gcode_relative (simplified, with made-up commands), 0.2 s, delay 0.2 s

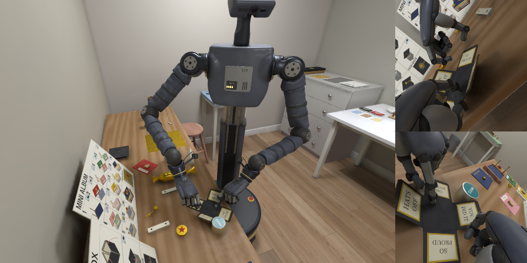R 468 -150 18, 4 4 -100, 70 72 5, 30, tips 16 16 107, 16 78 107, 6 44 74, -10 40 66, -21 39 60. L 433 17 3, 30 1 -95, -50 85 -15, 0, tips 33 -78 95, 29 -110 122, 5 -40 64, -10 -37 59, -22 -37 55. Base. Camera 1036 -13 711, -85 -17 -49, -19 98 0

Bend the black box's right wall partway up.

T1 G91 G1 X-0.3 Y1.9 Z-4.6 A0.0 B0.0 C0.0 S29.9
